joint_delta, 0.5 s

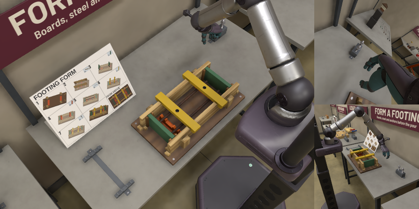R joints 16 60 6 82 119 -48 -56, 581 -223 977, 0 1 -100, -1 -100 -1, 38, tips 15 20 125, 23 73 126, 6 73 125, -10 40 67, -21 40 59. Torso joints 871. Base. Camera -46 713 2154, 38 -35 -85, -69 -72 -1

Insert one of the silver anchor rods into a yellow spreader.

R609622524239538475291501t500500500i500500500m500500500r500500500l500500499 T499
